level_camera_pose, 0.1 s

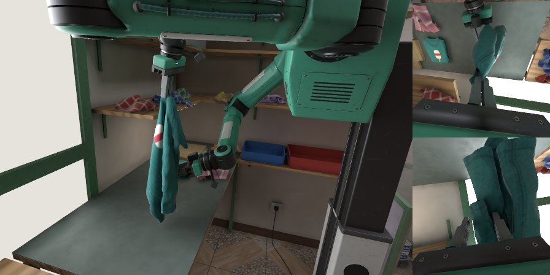R -110 372 801, -94 34 8, -8 0 -100, 45. L -130 78 758, -17 96 24, -43 14 -89, 3. Base. Camera 1387, 1 28 96, 100 -5 0
R472593450406534508492500400045 L468520440483596524457514411003 B500500500

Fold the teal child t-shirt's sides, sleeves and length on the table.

R472593450406534508492501400005 L468519440483596524457514411006
